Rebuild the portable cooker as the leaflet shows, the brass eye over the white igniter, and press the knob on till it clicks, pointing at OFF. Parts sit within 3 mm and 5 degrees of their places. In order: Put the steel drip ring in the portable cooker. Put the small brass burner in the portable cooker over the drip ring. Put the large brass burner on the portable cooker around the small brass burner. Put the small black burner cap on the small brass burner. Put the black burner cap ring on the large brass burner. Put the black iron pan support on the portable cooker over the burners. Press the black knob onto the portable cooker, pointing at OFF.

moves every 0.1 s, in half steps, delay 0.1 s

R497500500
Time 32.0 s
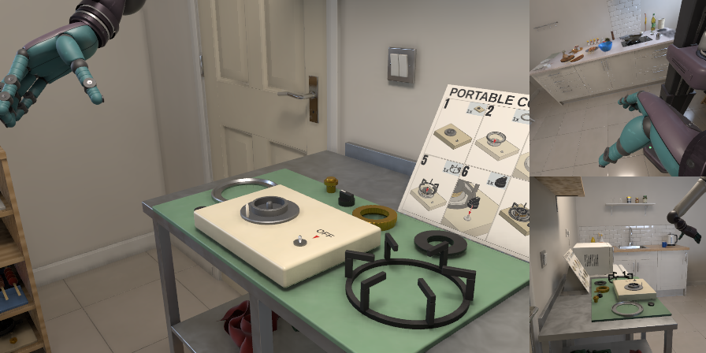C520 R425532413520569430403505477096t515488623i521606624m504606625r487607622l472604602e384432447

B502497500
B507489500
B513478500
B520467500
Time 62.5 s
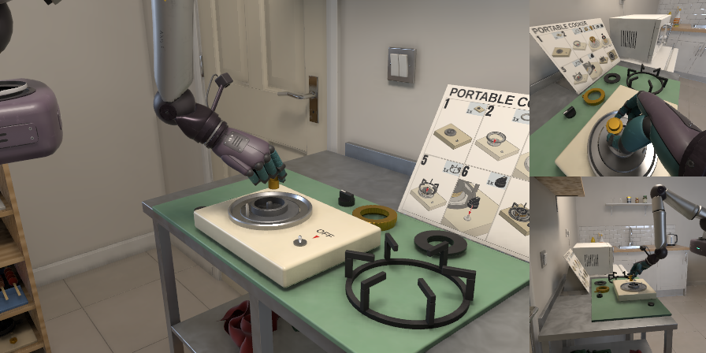C520 R496587484540580545575500434018t515523624i515566626m507545562r490543556l478542551e464463460

R490524484500502500500
R497516495
hold
hold
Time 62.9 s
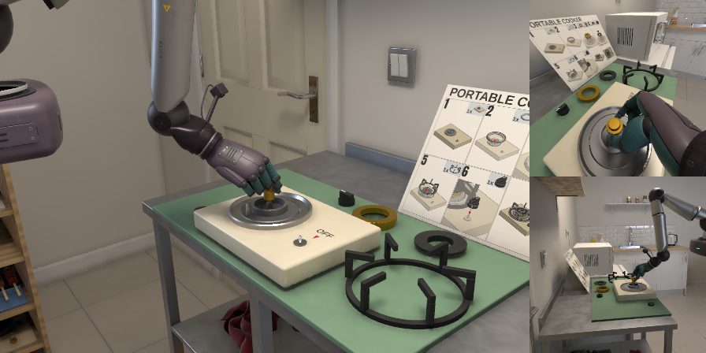C520 R495591481540580545574500433018t515523624i515566626m507545562r490543556l478542551e466467460

hold
R498500499
R497502500
R499506502
R499508502
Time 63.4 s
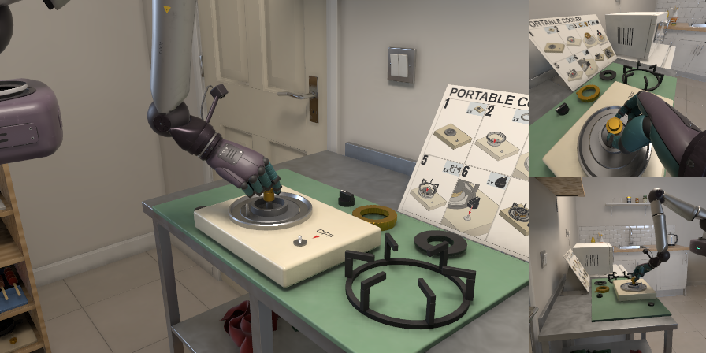C520 R495592482540580544574500433018t515523624i515566626m507545562r490543556l478542551e466467461

R500510500
R498510499
R498510499
R498510499
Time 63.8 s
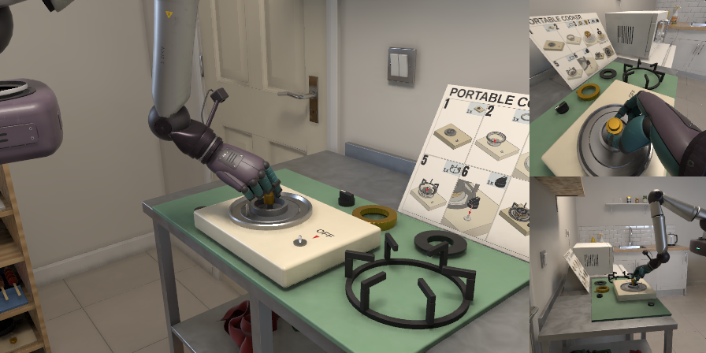C520 R495594482540580544574500433018t515523624i515566626m507545562r490543556l478542551e467469461

R498510499
R498510499
R497510497
R497510497t500514497
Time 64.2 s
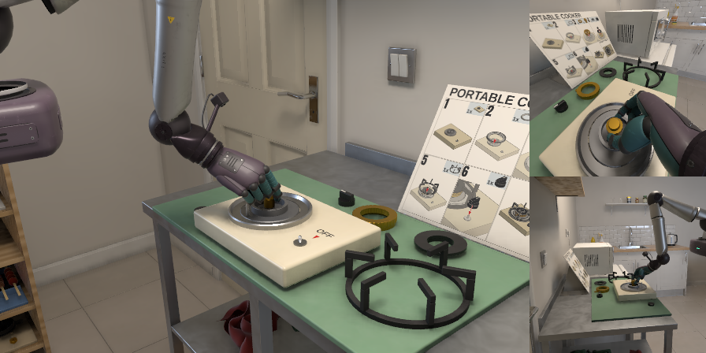C520 R495596482540580544574500433018t515523624i515566626m507545562r490543556l478542551e468472462

R498508499
R498506499
hold
hold
R498498499
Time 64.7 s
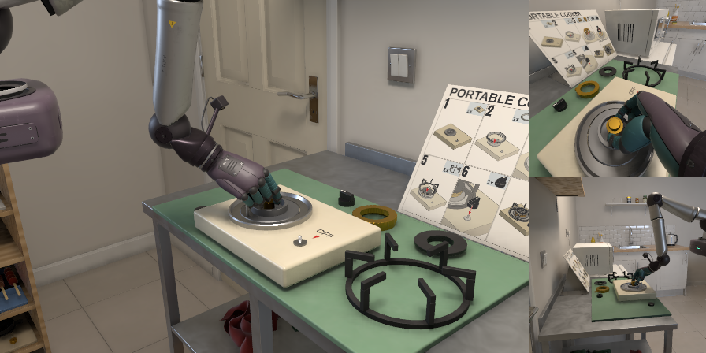C520 R495597482540580544574500433018t514523624i515566626m507545562r490543556l478542551e469473462

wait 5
Rt501508499i502491498
R498498499t500501500i500499500
Rt500498500i500502500
Rt500496500i500504500
Rt500492500i500510499m500499502r500499501l500499501
R500498497t500492500i500512499m500499506r500499502
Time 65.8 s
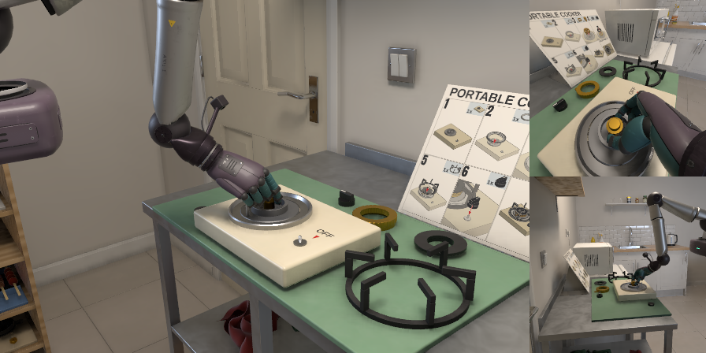C520 R494597482540580544574500433022t514521624i515569626m507545562r490543556l478542551e468473462

Rt501497500i500508500m500498507r500498506l501498505
Rt501498500i500502500m500499507r500499504l501499504
R498496499m500500506r500498506l501499506
R501480498r500499505
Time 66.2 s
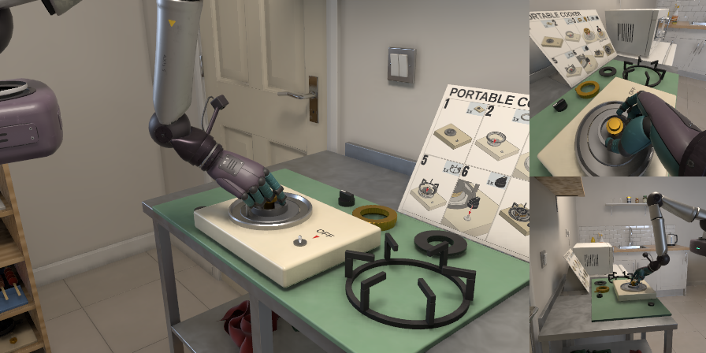C520 R494597482540580544574500433031t515515624i515579626m507543570r490541561l478540555e468473462

R506464500499502502500t500495500i500505500m500501503l500499504
R527458502495510503500t500483500i500517500r500500502l500500502
R552464507492520506500t500475499i500526498r500500501l500500501
R575480514491528511500t500479498
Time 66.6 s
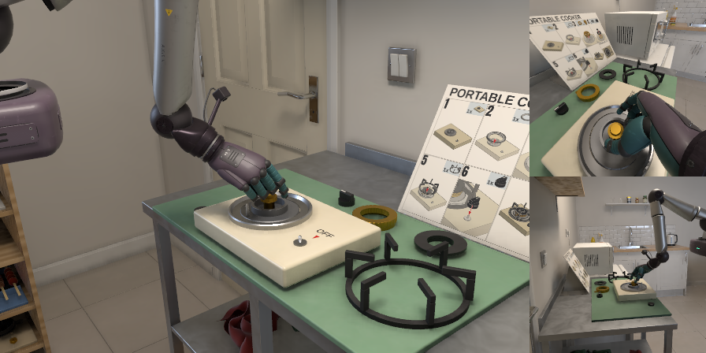C520 R496592482540581543573500432040t515509625i515585626m507544574r490540565l478539559e466467461

R591494517491532513500t500488498
R599506519490536515500
R604514517490536515500e519536503
R604522517489538517500e530558499
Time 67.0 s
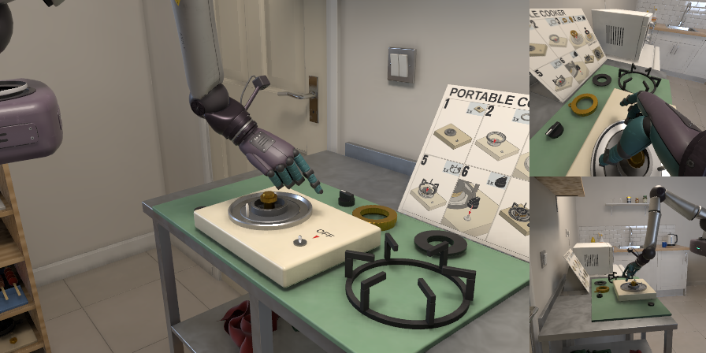C520 R512590484541586530559500419071t515488623i515605624m507544574r490540566l478539559e464465462

R605526516491538516500
R602532516493536518500
R600536515494534516500
R589540513495530515500
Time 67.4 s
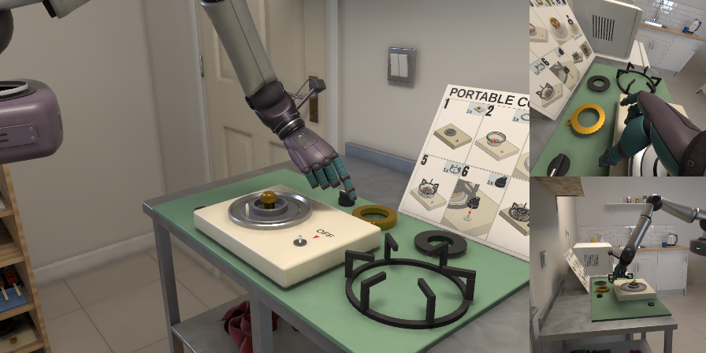C520 R531595488537592515538500407072t515488623i515605624m506544574r490540566l478539559e470478462

R576540510497526513500
R553538506498518509500
R533534502499510504500
R516524500500504500500
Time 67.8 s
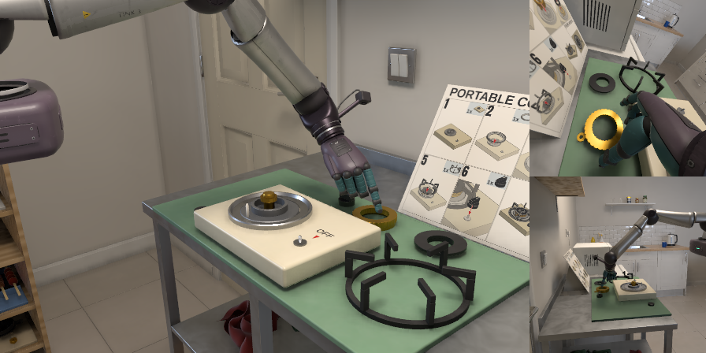C520 R545603489530595507522500402072t515488623i515605624m507544574r490540566l478539559e474498464

hold
hold
hold
hold
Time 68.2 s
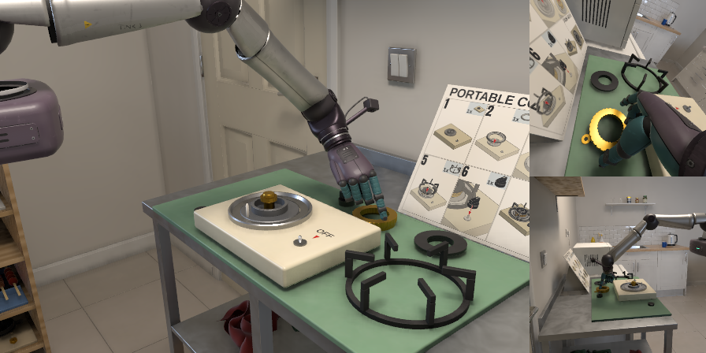C520 R548607490530595506520500402072t515488623i515605624m506544574r490540566l478539559e474503465

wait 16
R503508497
R505516497
R504524498
R503524500
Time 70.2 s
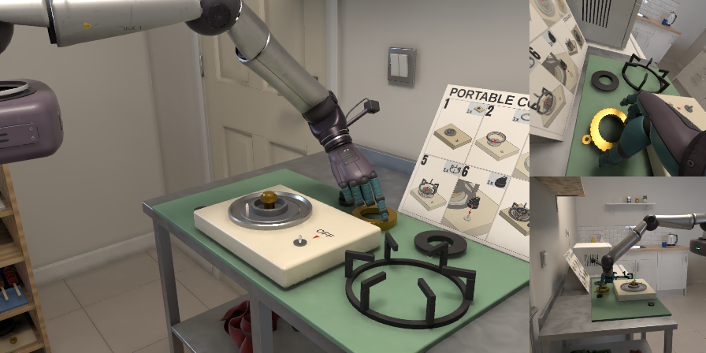C520 R548608489530595506520500402072t515488623i515605624m507544574r490540566l478539559e474505465

R501522498
R501518498
R500510497
hold
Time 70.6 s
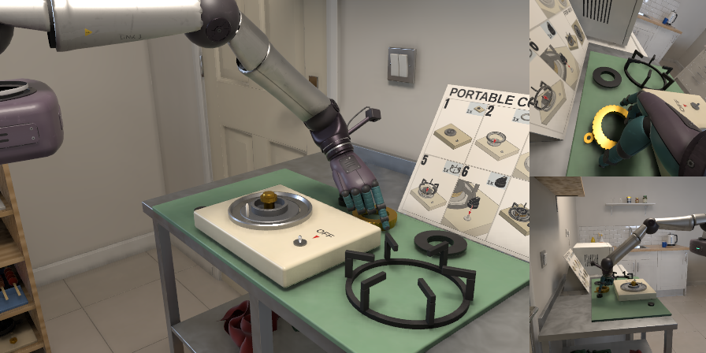C520 R549612490530595506520500402072t515488623i515605624m507544574r490540566l478539559e473510466

hold
Rt500511502i500491502
Ri500489502
Rt500509501
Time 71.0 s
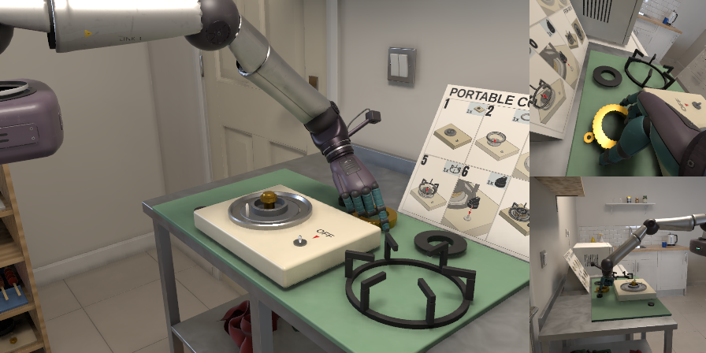C520 R549613490531595506520500402064t515493624i515600625m507544574r490540566l478539559e473511466

Rt500504501i500496501
Rt500511502i500489502m500500498r500500498l501500499
Rt501519502i501482502m500500497r500500497l501500497
Rt501522502i501479502m500500497
Rt501522502m500500497r500500497l501500497
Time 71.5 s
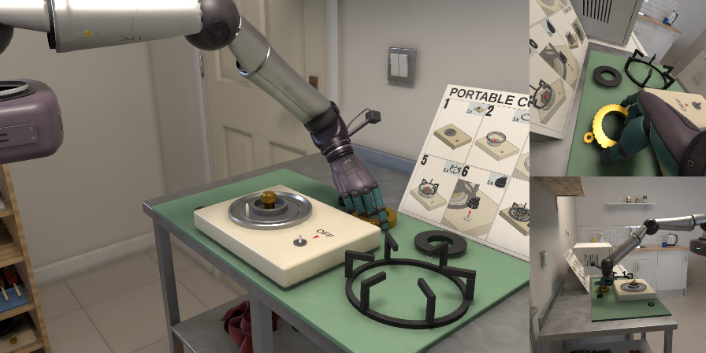C520 R549613490531595506520500402060t515495624i515597625m507544572r490540564l479539558e473511466

Rm500500497r500500497l501500498
Rm500500497l500500498
Rm500500497r500500497l500500498
hold
Rm500500497r500501497l500501498
R498486499
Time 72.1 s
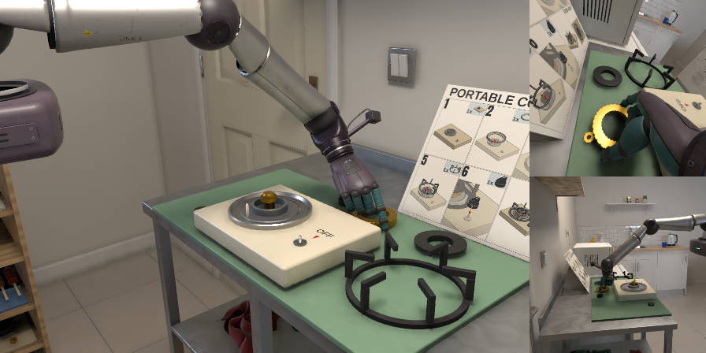C520 R549613490531595506520500402060t515496624i515597625m507544567r490540559l479539554e473511466

R496472499500498500500m500500497l500501498
R493454496500490500500
R485446495500480500500m500501498r499501499l500501499
R480446493500470500500
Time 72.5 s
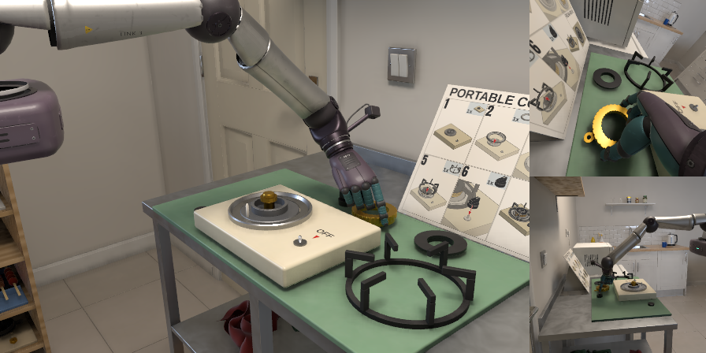C520 R548609490530595507522500402060t515496624i515597625m507544564r490541557l479541552e474506465

R475452492500464500500
R471460491500460500500r500501499
R470464492500458500500
R468468491500456500500
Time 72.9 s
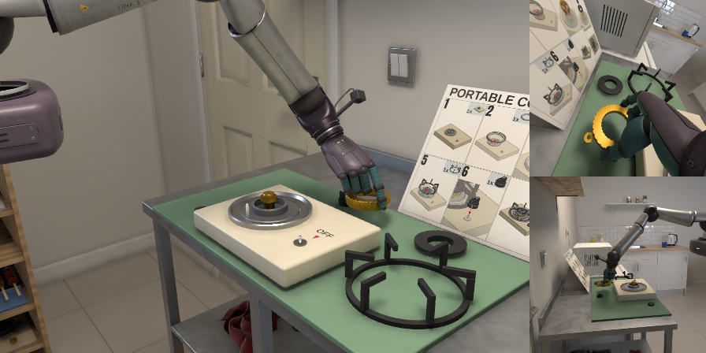C520 R545601489529595513542500409060t515496624i515597625m507545563r490542557l478541551e474490460

R470472492502454501500
R470476492502454501500
R471478491500456500500
R470478492500456500500
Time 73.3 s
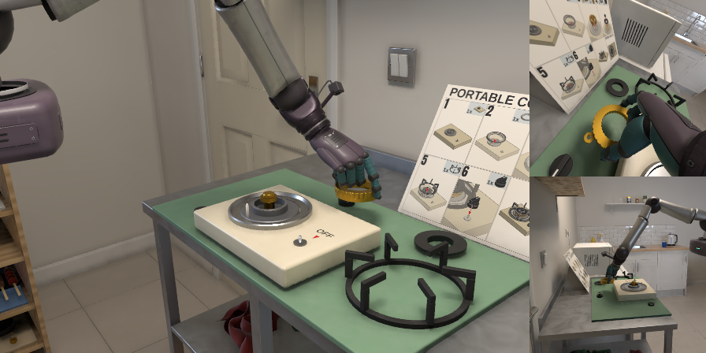C520 R539596488523595521566500425060t515496624i515597625m507545563r490542556l478541551e473477456

R470480492500456500500
R468482491500456500500
R468484491500456500500
R470484492502454501500
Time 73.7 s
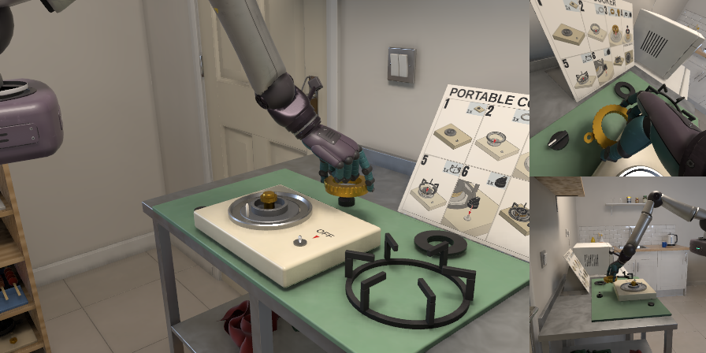C520 R534593488517595526584500446060t515496624i515597625m507545563r490542556l478541551e470469452

R470484492502454501500
R470486492500454500500
R471486494500456500500
R471488494500456500500
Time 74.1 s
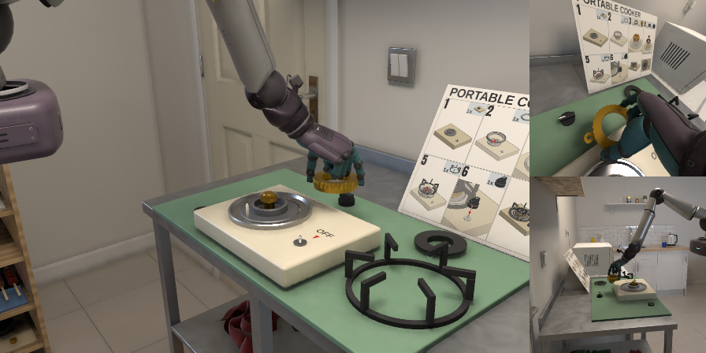C520 R528590487509595530596500472060t515496624i515597625m507545563r490542556l478541551e470464444

R471488494502456501500
R471488494502454501500
R471488494500454500500
R471488494501454498500
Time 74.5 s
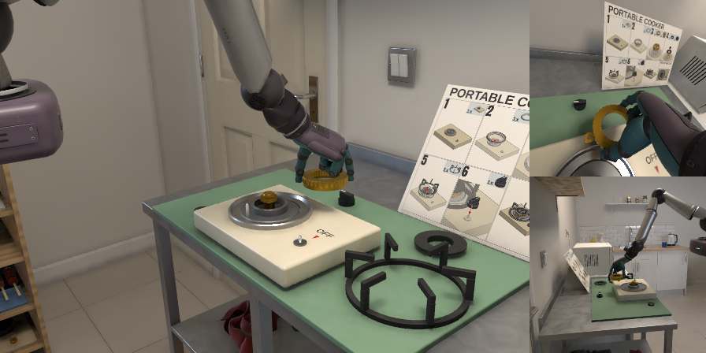C520 R522589486499595531600501500060t515496624i515597625m507545563r490542556l478541551e471463432

R470490495503454500500
R470490495503456500500
R471490497502456501500
R471492497500456500500
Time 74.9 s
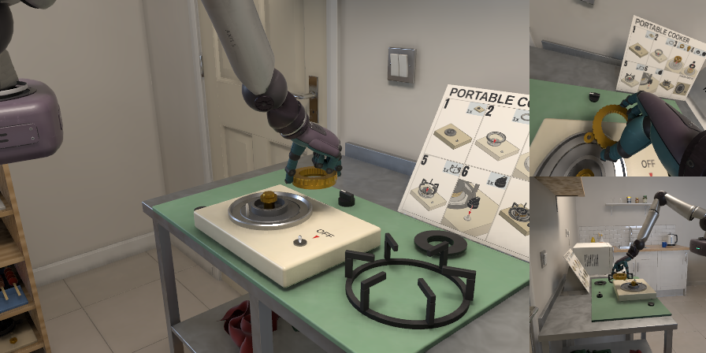C520 R517587485491595530596500529060t515496624i515597625m507545563r490542556l478541551e471465418

R473492495500454500500
R470494495500454500500
R470492495502454501500
R469494497502456501500
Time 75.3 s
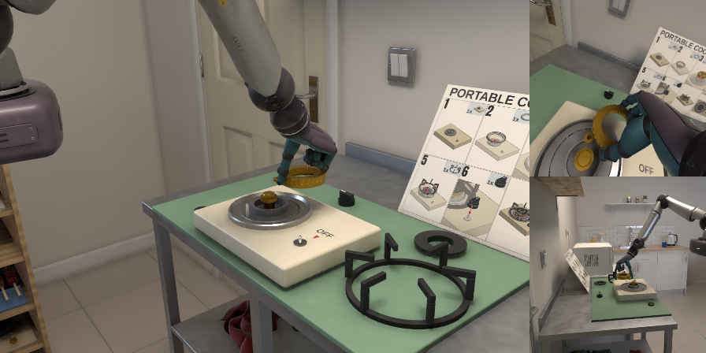C520 R512586485483595525584500555060t515496624i515597625m507545563r490542556l478541551e470469406

R471494497503456500500
R471496497500456500500
R471496497500456500500
R470496498500456500500
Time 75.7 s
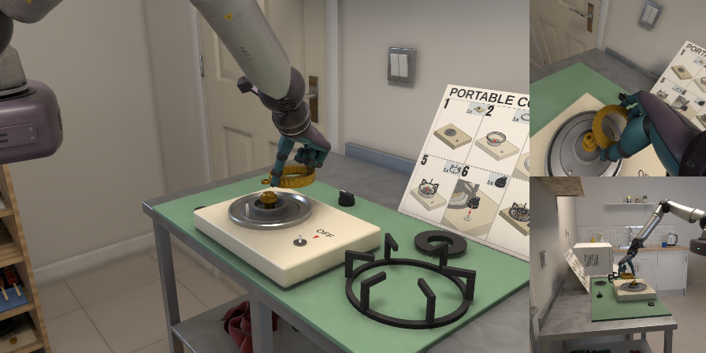C520 R506586484476595520565500576060t515496624i515597625m507545563r490542556l478541551e470476396

R467498498502454501500
R469500497502454501500
R469502497502456501500
R473504498500460500500
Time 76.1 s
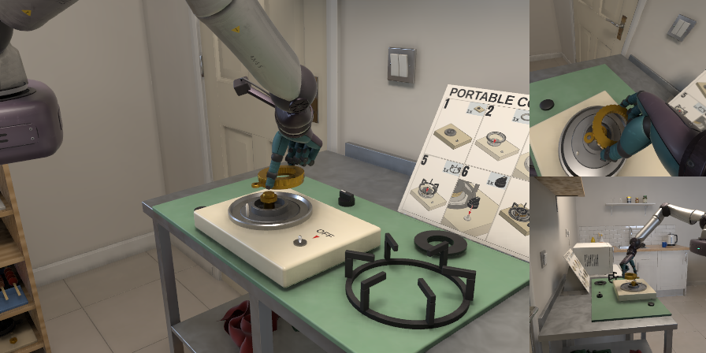C520 R501586483471595512540500591060t515496624i515597625m507545563r490542556l478541551e470483392

R474506499500464500500
R480514499500472500500
R484520500500480500500
R490522499
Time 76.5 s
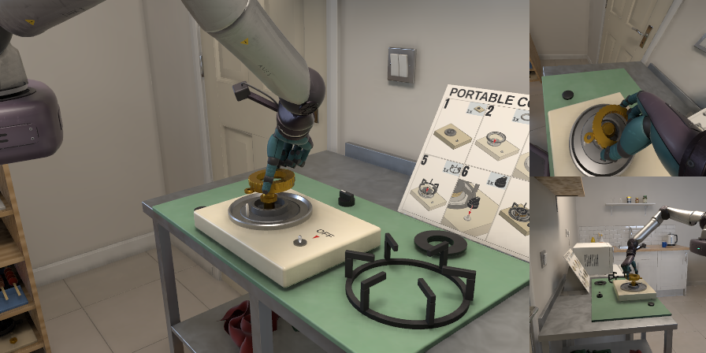C520 R496587483469595506518500598060t515496624i515597625m507545563r490542556l478541551e471488392

R494516500
R497508500
hold
hold
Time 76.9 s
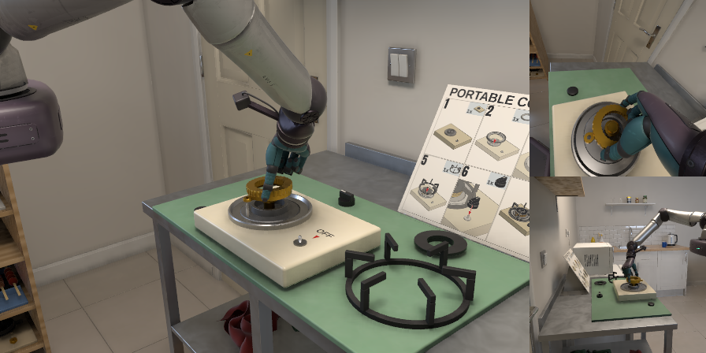C520 R495591483469595504514500599060t515496624i515597625m507545563r490542556l478541551e472491393

R498498499
Rt502522502r500501500
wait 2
R497500500500500503500
hold
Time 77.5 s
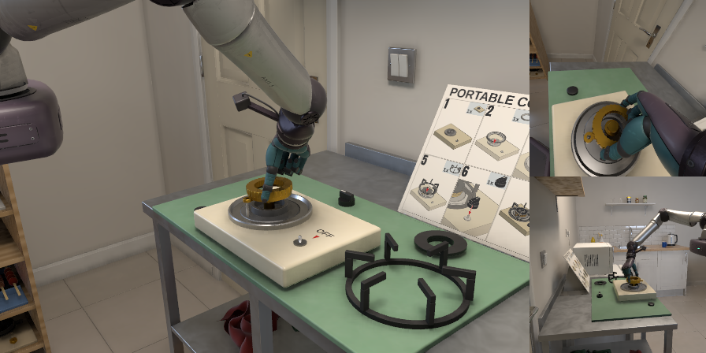C520 R495591483469595504514500599060t516496625i515597625m507545563r490543556l478541551e472491393

R499502502500500506500
hold
R497502500499500504500
R497502500499498504500
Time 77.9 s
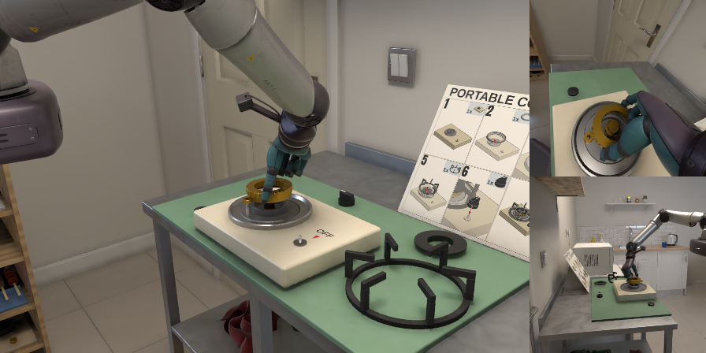C520 R495592483466594504514500599060t516496625i515597625m507545563r490543556l478541551e473492393

R498504499
R498506499500500503500
R497508500
R497510500
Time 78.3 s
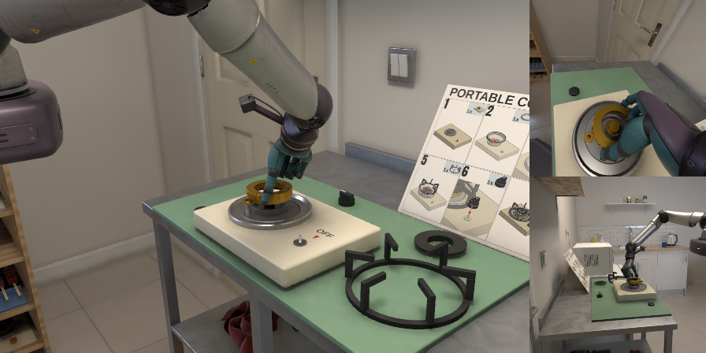C520 R495593483464593504514501599060t516496625i515597625m507545563r490543556l478541551e473494394

R498510499
R498510499
R498510499
R497510500t500521502
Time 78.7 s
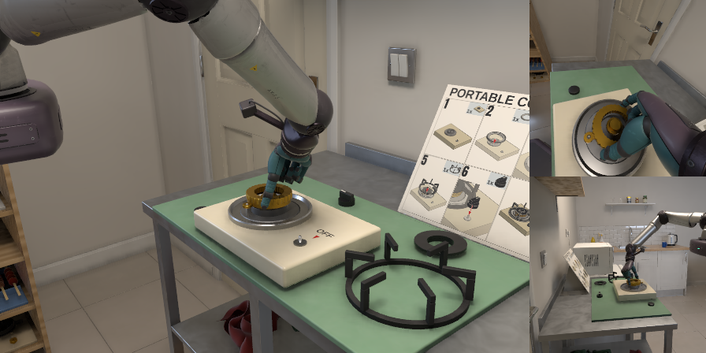C520 R495595483464593504514501599060t516496625i515597625m507545563r490543556l478541551e474495394

R498510499
R498510499
R498510499
hold
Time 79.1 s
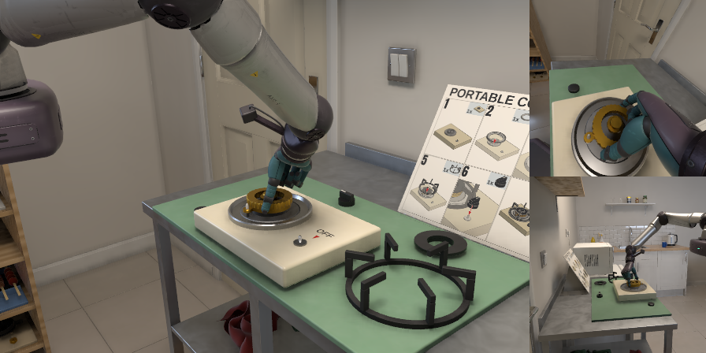C520 R495597483464593504514501599060t515496625i515597625m507545563r490543556l478541551e474497394

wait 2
Rt500511501i500490501
Rt500499500i500499500
Rt500498500i500502500
Rt500496500i500504500
Rt500495499i500507499m500499503r500499502l500499501
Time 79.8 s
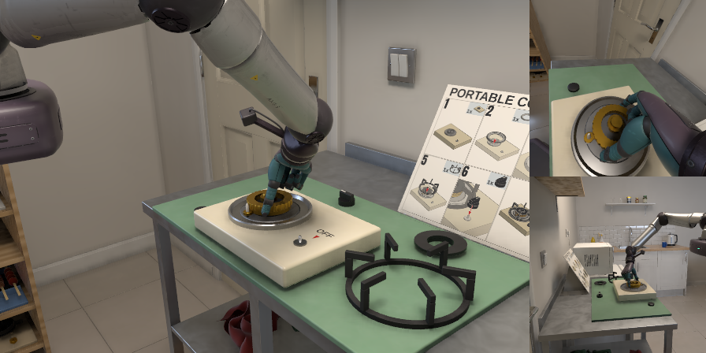C520 R495598483464593504514501599064t515493624i515599625m507545563r490543556l478541551e474498394

Rt500495498i501507498m500499507r500498504l500499504
Rt500497499i501503499m500498507r500499503l500499503
Rm500500506r500499507l501499505
Rm500500505r500499505l501499504
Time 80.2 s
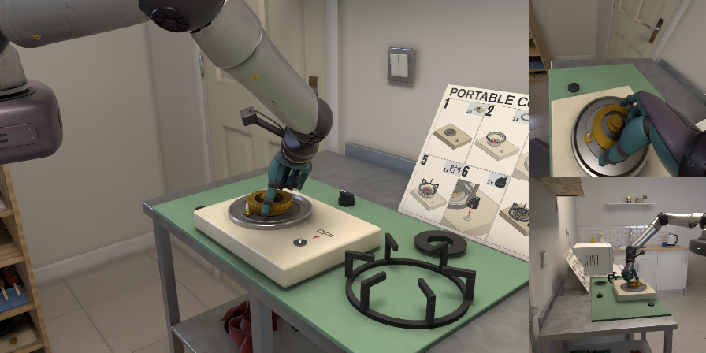C520 R495598482464593504514501599072t515488623i515606623m507543569r490541560l478540554e474498394

Rr500499505l501499504
hold
hold
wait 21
R496480502500502500500
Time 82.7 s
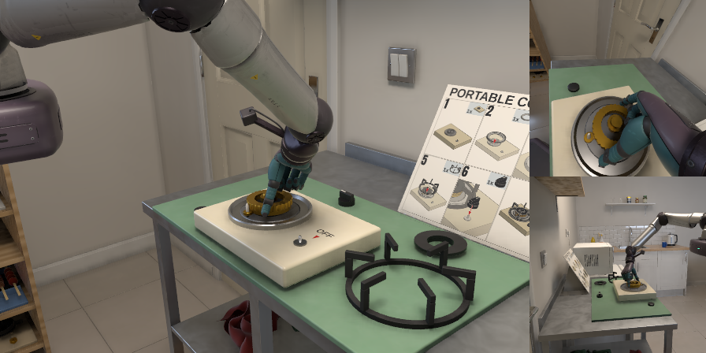C520 R495598482464593504514501599072t515488623i516606624m507543574r490540566l479539559e474498394

R492462503500506500500t500511502i500490502
R485456505500516500500t500517502i500482502
R477466509500526500500i500484501
R471476512502536501500t500511500i500488500
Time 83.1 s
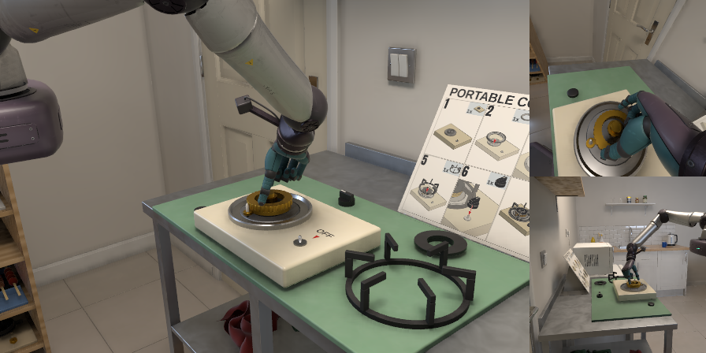C520 R494593483464593506520501598053t515500625i516592626m507543574r490540566l479539559e473493393

R466482515502542501500t500510500i500490500
R463488516502546501500t500510499i500495500
R462492517502546501500t500504500i500495500
R462496517502546501500t500503500
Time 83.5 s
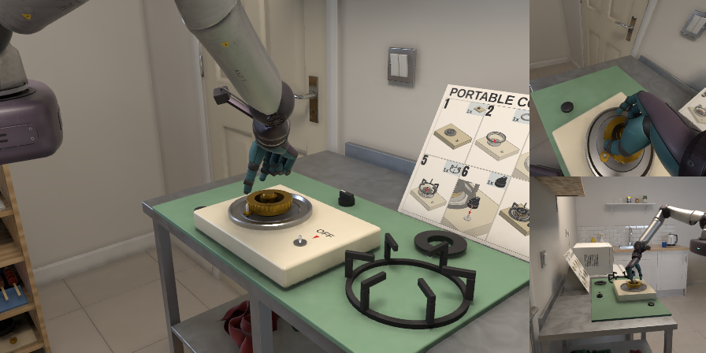C520 R488590487466593516545501589035t515513624i516582625m507543574r490540566l479539559e471485392

R462498517502546501500t500501500i500496500
R462500517502546501500t500508499i500491499m500500498r500500498l500500499
R462502517502546501500t500502500i500497500m499500500r500500501l500500501
R462502517502546501500t500499500i500503500m500500501r500500501
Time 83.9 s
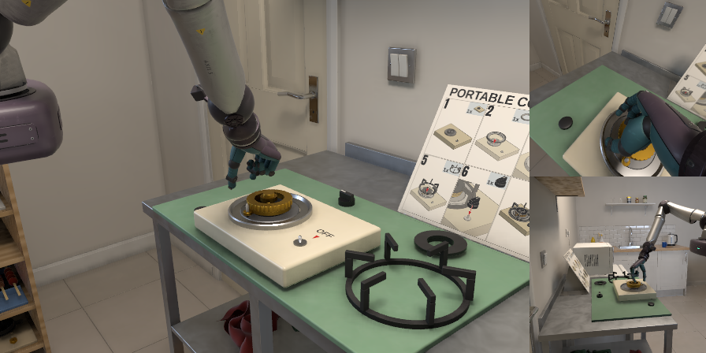C520 R482590490471592526569501573027t515517624i516574625m507543573r490540565l479539559e470478396

R462504517502546501500l500500501
R462506517500546500500m500500501
R462508517500546500500i499501500e521516549
R462508517500546500500
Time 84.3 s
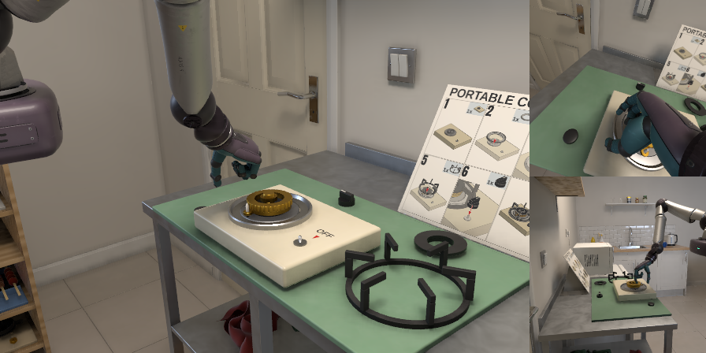C520 R475590494480592535587501550032t515514624i516579625m506543574r490540566l478539560e473475405

R462508517501546498500
R460510519501546498500
R460512519503546500500
R462514520503546500500
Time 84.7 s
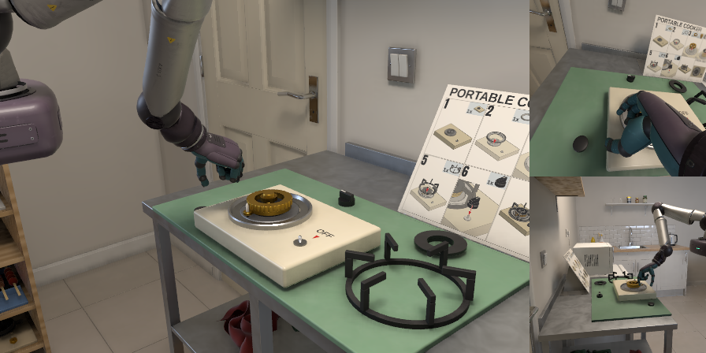C520 R469592498491591540597500522032t515514624i515579625m506543574r490540566l478539560e477482414

R462516520501546498500
R462520520500546500500e516586574
R462522523501544498500e510592574
R462526523501544498500e503598574
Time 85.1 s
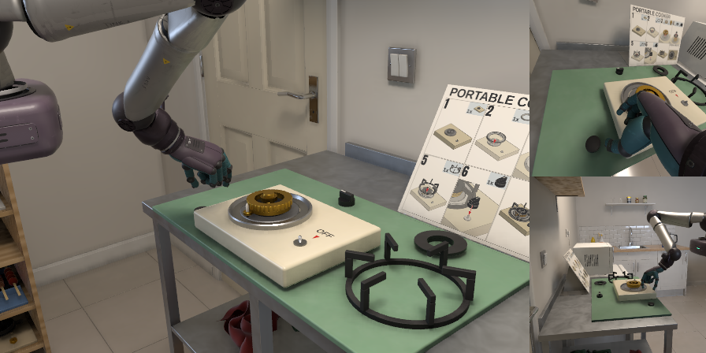C520 R463595502502591542600500493032t515514624i515579625m506543574r490540566l478539560e481495426

R462530523501544498500e496596575
R468534522501542498500
R473538522501536498500
R482544518501526498500
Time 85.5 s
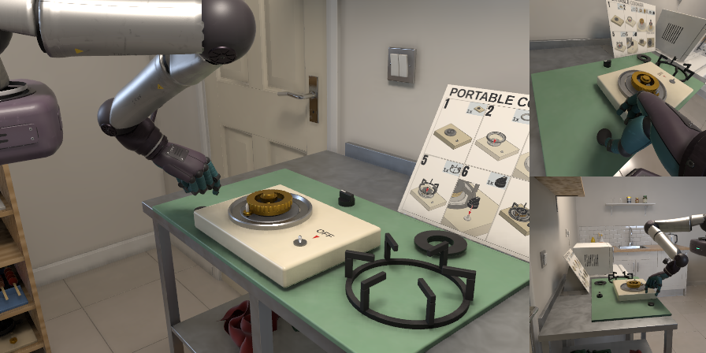C520 R457601506514590541594500467032t515514624i515579625m506543574r490540566l478539560e481513439

R488544514500516500500
R496530507
R499514502
hold
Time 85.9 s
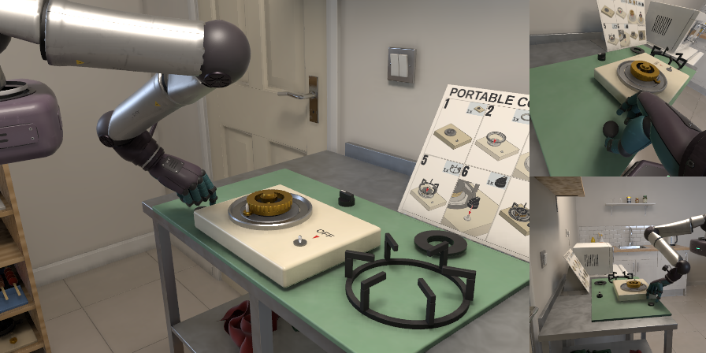C520 R456608509518590539591500458032t515514624i515579625m506543574r490540566l478539560e478522447

hold
hold
R502510501
R505522504t500505500i500495500
R503528505
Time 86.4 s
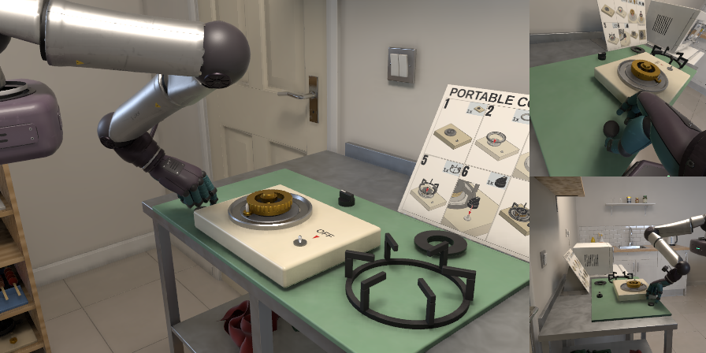C520 R456609509518590539591500458032t515514624i515579625m506543574r490540566l478539560e478523447

R503524503t500505500i500495500
R500514500t500504500i500495500
Rt500504500i500495500
Rt500504500i500495500
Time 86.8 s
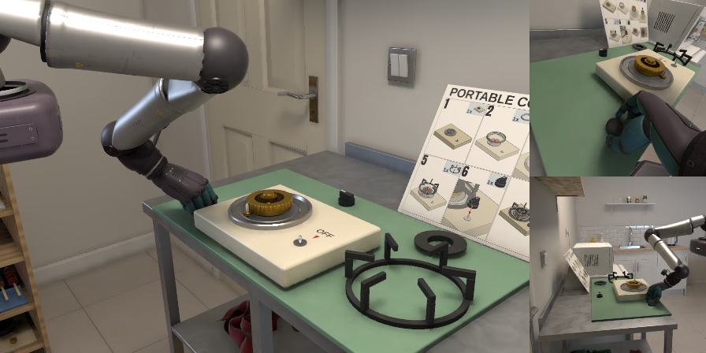C520 R456613510518590539591500458023t515520624i515573625m506543574r490540566l478539560e477525448

Rt500504500i500495500
Rt499505500i500495500
Rt499502499i500498499
Rt500506498i501494498m500500498r500500498l501500499
Rt500510498i501490498m500500497r500500497l501500497
